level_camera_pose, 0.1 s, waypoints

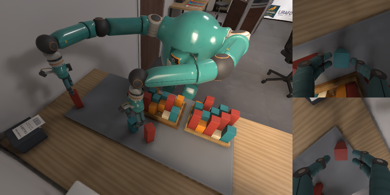R -383 488 513, 0 100 0, -51 0 86, 54, tips 0 -36 145, 12 35 147, -12 35 146. L -51 544 360, -12 99 -11, -66 0 75, 46, tips 0 32 145, 12 -31 147, -12 -31 146. Base. Camera 1406, 2 73 68, 100 -2 0
R404622378500600500449500586054t500500500i500500500m500500500 L487636340488599489434500575046t500500500i500500500m500500500 B500500500

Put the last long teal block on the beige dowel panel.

R404622378500600500449500586055m500499500 L487637340488599489434500575036t500495500i500505500m500505500
